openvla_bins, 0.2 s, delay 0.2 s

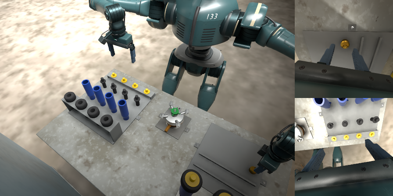R -119 -201 835, 5 63 78, -88 -35 34, 110. L 465 277 704, 4 64 77, -73 54 -41, 48. Base. Camera 1537, -5 -64 -77

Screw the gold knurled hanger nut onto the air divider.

128 128 128 128 128 128 255 128 138 139 128 128 128 86 128 128 128
